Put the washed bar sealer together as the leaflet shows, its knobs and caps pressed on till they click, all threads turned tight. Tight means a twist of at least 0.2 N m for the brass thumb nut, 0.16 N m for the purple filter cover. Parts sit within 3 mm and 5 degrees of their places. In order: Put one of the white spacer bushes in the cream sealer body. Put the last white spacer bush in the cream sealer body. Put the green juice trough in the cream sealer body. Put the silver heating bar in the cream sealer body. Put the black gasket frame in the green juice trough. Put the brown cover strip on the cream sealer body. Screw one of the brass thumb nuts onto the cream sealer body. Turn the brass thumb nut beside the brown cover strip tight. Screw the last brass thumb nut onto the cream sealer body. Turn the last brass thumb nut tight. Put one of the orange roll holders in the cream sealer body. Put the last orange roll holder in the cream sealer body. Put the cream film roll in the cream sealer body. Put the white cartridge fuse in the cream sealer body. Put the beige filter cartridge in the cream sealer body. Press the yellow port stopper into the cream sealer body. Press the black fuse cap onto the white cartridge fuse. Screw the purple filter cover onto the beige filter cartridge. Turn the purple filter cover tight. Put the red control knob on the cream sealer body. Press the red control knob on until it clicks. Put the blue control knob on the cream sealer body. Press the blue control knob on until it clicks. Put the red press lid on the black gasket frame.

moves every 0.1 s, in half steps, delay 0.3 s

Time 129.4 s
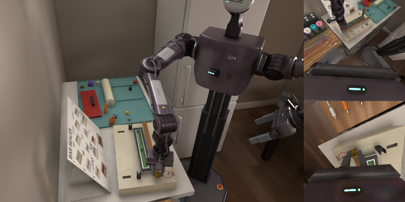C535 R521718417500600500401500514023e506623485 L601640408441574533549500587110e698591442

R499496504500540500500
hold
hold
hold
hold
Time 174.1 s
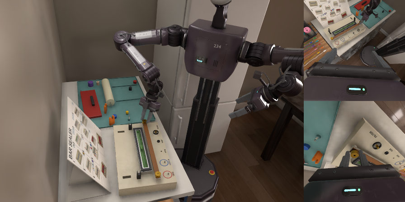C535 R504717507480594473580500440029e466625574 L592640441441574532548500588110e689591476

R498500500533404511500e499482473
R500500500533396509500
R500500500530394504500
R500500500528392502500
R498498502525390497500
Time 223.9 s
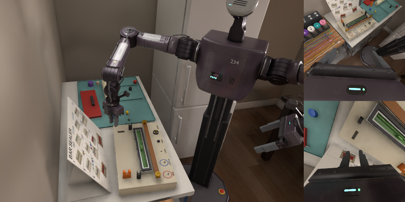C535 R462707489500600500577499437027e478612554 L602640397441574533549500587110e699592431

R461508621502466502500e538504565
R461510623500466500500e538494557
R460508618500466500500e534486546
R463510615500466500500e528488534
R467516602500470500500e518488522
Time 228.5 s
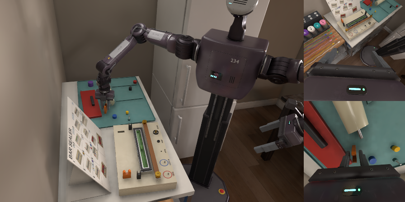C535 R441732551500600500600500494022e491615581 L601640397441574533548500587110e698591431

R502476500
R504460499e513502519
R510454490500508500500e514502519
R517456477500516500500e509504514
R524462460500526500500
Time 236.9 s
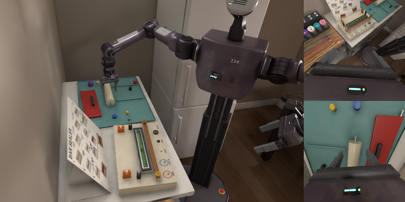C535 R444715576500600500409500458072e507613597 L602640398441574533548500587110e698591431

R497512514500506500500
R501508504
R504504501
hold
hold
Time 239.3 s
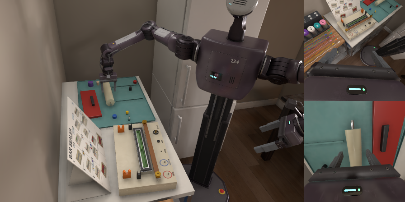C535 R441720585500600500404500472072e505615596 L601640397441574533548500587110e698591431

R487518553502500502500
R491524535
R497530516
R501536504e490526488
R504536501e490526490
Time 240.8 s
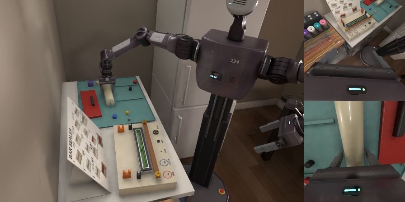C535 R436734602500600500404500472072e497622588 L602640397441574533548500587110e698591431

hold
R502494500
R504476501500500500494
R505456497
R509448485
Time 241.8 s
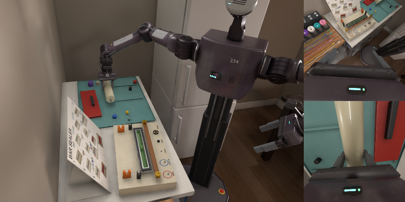C535 R437723597500600501404500472055e502617593 L601640398441574533548500587110e698591431

R535466385e509506506 Le498502498
R539470379498502500500e498506498
R539472377e484506489
R539474379498502500500e470494478 Le500498500
R539476377
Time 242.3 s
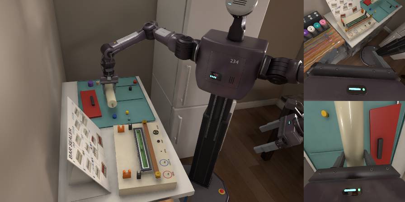C535 R445714569500600501403500474055e507615597 L601639397441574533548500587110e698591431

R541480378500502500500
R539478377e447494449 Le498498500
R539480377
R541482376498502500500
R539482375498502500500
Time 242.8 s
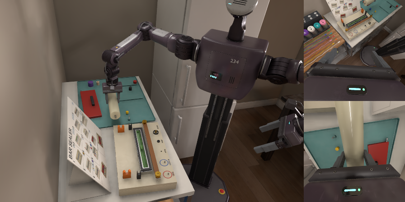C535 R455709535499600501403499477055e500615591 L601640397441574533548500587110e698591431

R541484378
R539484375498502500500
R539484375
R539484375e462502386
R538486381498502500500e471496382
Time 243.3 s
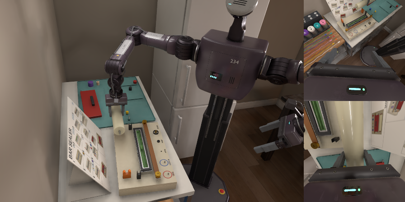C535 R466706500500600501402500478055e484616571 L601640397441574533548500587110e698591431

R537488389e482496386
R533492405e492494398
R528494422e499484412 Le495496497
R519500447e504482431 Le493498496
R511506467500502502500e506486450
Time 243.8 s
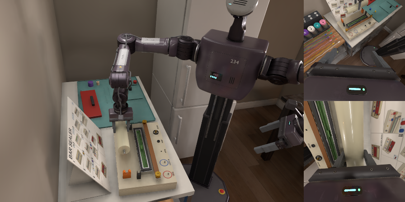C535 R476704467500600500402500480055e476616541 L601640397441574533548500587110e699591431

R505516485e505498466
R503526495e505506476
R502532500
R502530502
R502520502
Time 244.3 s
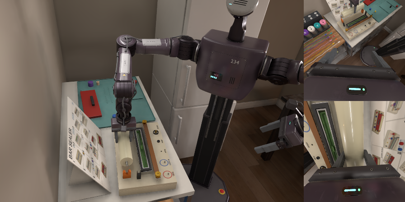C535 R479707455499600500402500481055e476613525 L602640397441574533548500587110e699591431

R502508502
hold
R504496503
hold
hold
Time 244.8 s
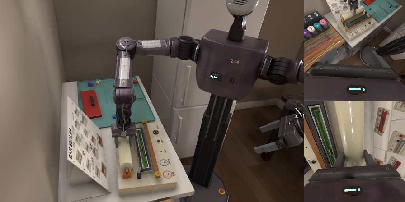C535 R479715455500600500402500481055e477616524 L602640397441574533548500587110e699591431

hold
hold
R500494502
R499494504
hold
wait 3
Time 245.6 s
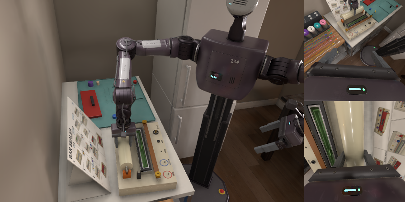C535 R479715455500600500402500481055e477616524 L602640397441574533548500587110e699591431

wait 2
R504500503
R504508501
R504514503
R502516502
R502516502500500500500
R502512502
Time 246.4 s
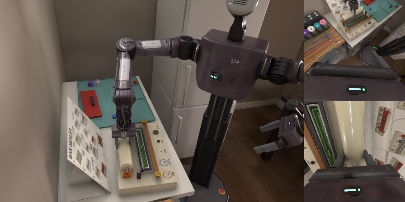C535 R479717455500600500402500481055e477616523 L602640397441574533548500587110e699591431

R502504502
hold
hold
R502500500500500500510
R502500500500500500509
R502500502
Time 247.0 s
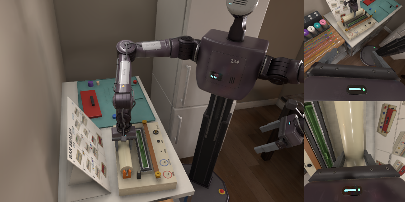C535 R479721455500600500402500481055e477618522 L602640397441574533548500587110e699591431

hold
hold
hold
R501482504
R501456504
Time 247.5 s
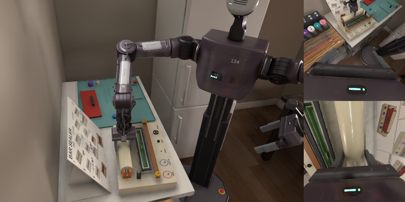C535 R479721455500600500402500481064e477618522 L602640397441574533548500587110e699591431

R502438502
R501436504
R501446515
R502462533e496482530
R500478561
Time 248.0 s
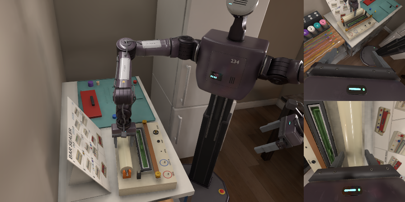C535 R479713455500600500402500481064e477616524 L602640397441574533548500587110e699591431

R500492590
R502504611500498498500
R500510622
R501514627500498500500
R501518625
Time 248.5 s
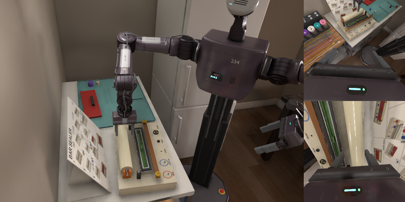C535 R479704468500600500402500481064e476613538 L602640397441574533549500587110e699591431

R502524623
R502528623e562516608
R502530621500498500500
R503534617
R503538605
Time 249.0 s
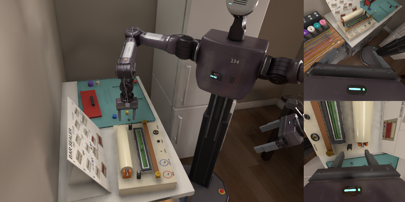C535 R479709502500600500402500479064e485616571 L602640397441574533549500587110e698591431

R502540582
R502538553e525498519
R501534525e505502505
R499526506e493504495
R500516502
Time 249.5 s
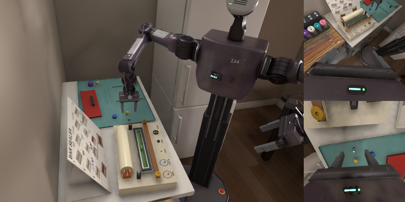C535 R480719531500600500402500478064e503617593 L602639398441574533548500587110e698591431

R502508500
hold
hold
hold
R502498502
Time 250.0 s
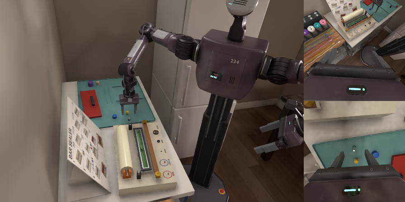C535 R479725534500600500402500478064e503618593 L601640397441574533548500587110e698591431

hold
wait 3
R502514502500500500460
R502528502500498500460
R502530500500498500460
R502526500
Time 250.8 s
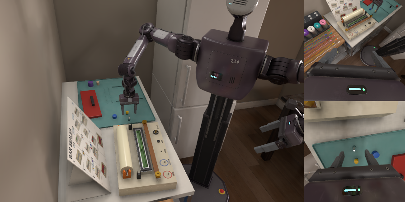C535 R479726534500600500402500478064e503618593 L602640397441574533548500587110e698591431

R502514500
R502504502500500502470
hold
hold
R502498500
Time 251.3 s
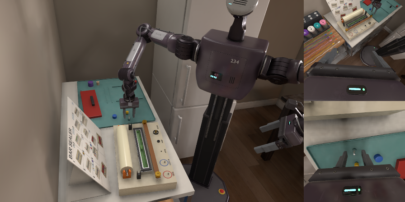C535 R479733534500600500403500478037e499618590 L601640397441574533548500587110e698591431

hold
hold
hold
hold
hold
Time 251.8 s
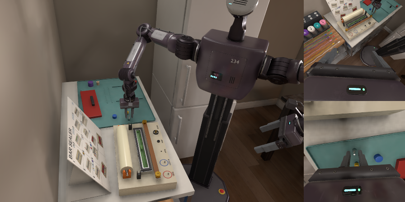C535 R479733534500600500403500478024e499618590 L602640397441574533548500587110e698591431

hold
R502498502500500500478
hold
hold
hold
R502488500
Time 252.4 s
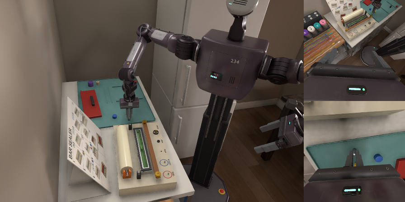C535 R479733534500600500403500478005e499618590 L602640397441574533548500587110e698591431

R502466500
R505452495
R509450485
R517452469
R522454449
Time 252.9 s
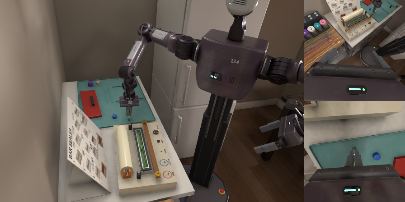C535 R479729534500600500403500478005e501617592 L601640397441574533548500587110e698591431

R530460431
R538468414
R548478406
R557484399
R569486402
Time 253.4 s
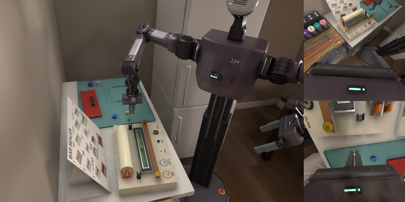C535 R485716520499600500403499478005e498617589 L602640397441574533548500587110e698591431

R580484408
R584482415498502500500e456492373
R587486424e469492369
R580492435e480492376
R569500449
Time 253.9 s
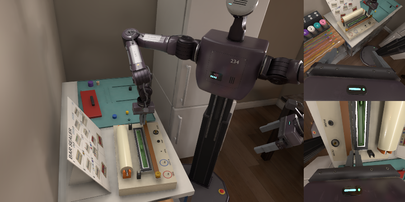C535 R503711493499600500403499478005e480617561 L602640397441574533548500587110e698591431

R552506464
R535514477
R519520487
R509524496
R504522501
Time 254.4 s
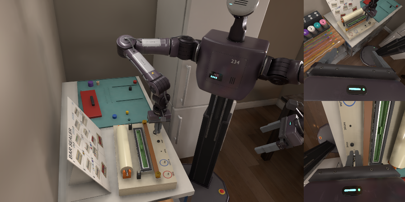C535 R521711479499600500402499478005e476615531 L602640397441574533548500587110e698591431

R500516502
R500510502
hold
hold
hold
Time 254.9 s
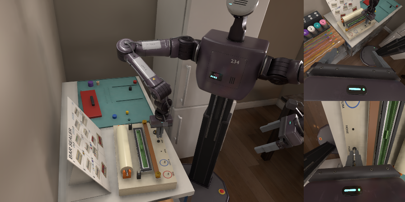C535 R523717477500600500402500478005e476618525 L602640397441574533548500587110e698591431

hold
hold
hold
R498500502
hold
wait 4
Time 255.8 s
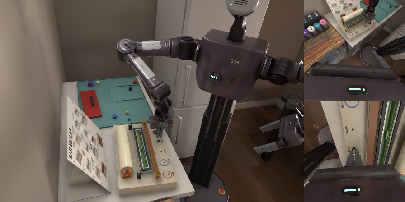C535 R523717477500600500402500478005e476619525 L602640397441574533548500587110e698591431

hold
R501508504500500498500
R501514504502500498500
R501510504
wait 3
R500508502
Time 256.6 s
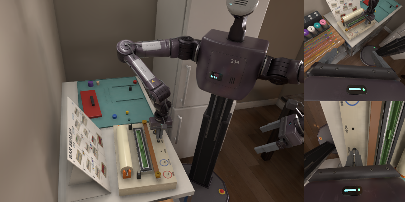C535 R523719477500600501402500478005e477619525 L602640397441574533548500587110e698591431

R500518502
R500520502
R500516502
R502510502
hold
hold
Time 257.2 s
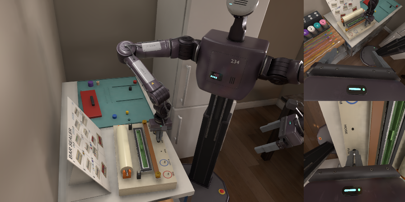C535 R523723477500600501402500478005e477621524 L602640397441574533548500587110e698591431

R500500502500500500529
hold
hold
hold
hold
hold
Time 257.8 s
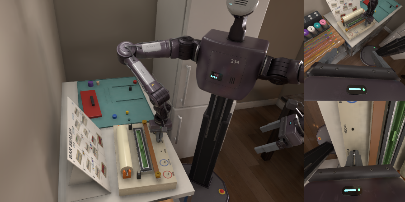C535 R523724477500600501402500478005e477621524 L602640397441574533548500587110e698591431

R502482502
R502452502e495474507
R502436502
R502438502
R499456504
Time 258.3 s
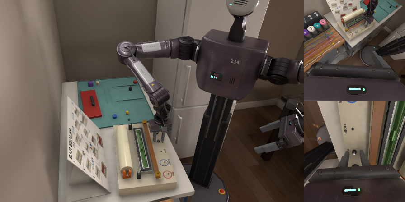C535 R523722477500600501402500478034e477621524 L602640397441574533548500587110e698591431

R500480502
R500496502
hold
hold
B497498500
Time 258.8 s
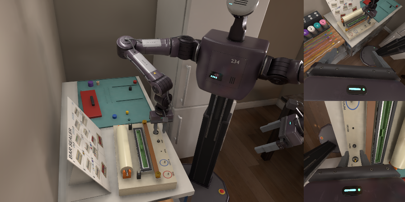C535 R523710477500600501402500478034e476615527 L602640397441574533548500587110e698591431

B489491500
B479481500
B468472500
B460466500
B457463500
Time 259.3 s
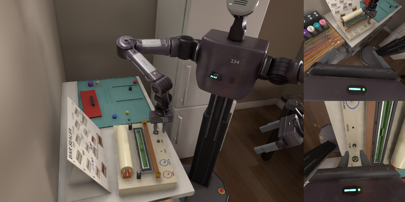C535 R523710478500600501402500478034e476615529 L602640398441574533549500587110e698591434

B457462500
B460465499
B466471499
B475479500
B486488501
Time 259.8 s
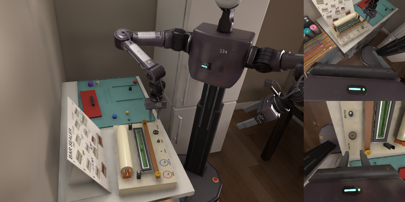C535 R516709508500600500402500478034e469615557 L595639429441574532549501587110e692591461

R505498495500500500500
hold
hold
hold
hold
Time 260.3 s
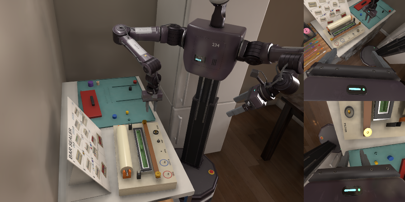C535 R512710523500600500402500478034e465615571 L591639443441574532548500587110e687591476

R500498512
hold
hold
hold
hold
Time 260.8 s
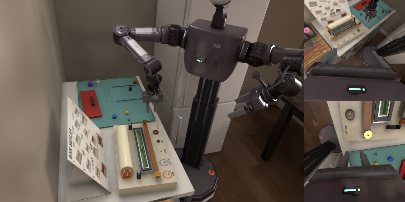C535 R513710521500600501402500478034e465615572 L591640441441574533549500587110e688591476

R474498515500502500500
R445498532500506500500
R419500547500508500500
R401500556500510500500
R390500560498512500500
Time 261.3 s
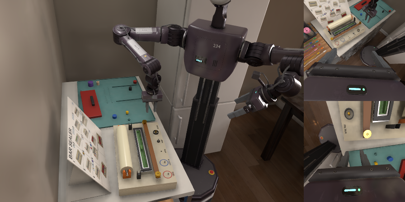C535 R510710522500600501402500479034e465615575 L591640441441574533548500587110e688591476

R387500563500512500500
R392500568500512502500
R396500571500512502500
R401502578500512500500
R404504583500512500500e536508554
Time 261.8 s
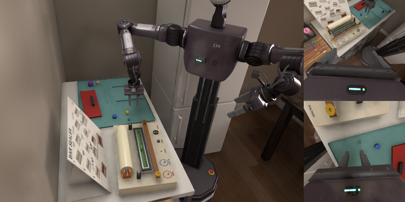C535 R486710535501600500401501488034e469616605 L591640442441574533549500587110e688591476

R407504587500512502500e531510547
R409504590502512502500e527506538
R416506595502512502500
R421508598500512500500
R426508603500512502500
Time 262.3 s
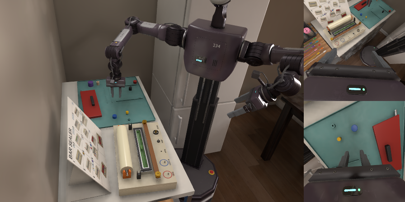C535 R455711559501600500400501500034e479618624 L591640442441574533549500587110e688591475

R432508607500512502500e511502515
R437508610502512502500e508504510
R441510611502514502500e502498502
R448510614500512500500e498496498
R454512617500512500500e497498493
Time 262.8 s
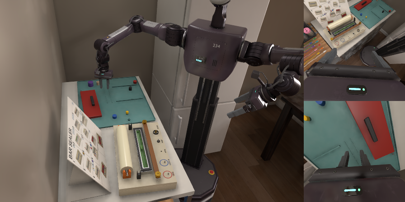C535 R433713587501600500401501512034e485618631 L591640442441574533548500587110e688591475

R458514618502512502500
R461514611502510502500
R469518592500510502500
R478524569500508502500
R486524540
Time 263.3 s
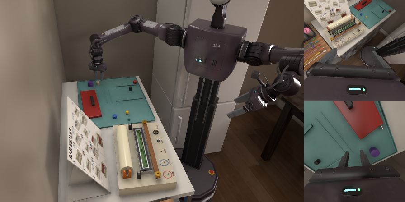C535 R418717618501600500403501524034e484617630 L591640442441574533548500587110e687591475

R494522517
R501518506
R504512503
R504504501
L504498503
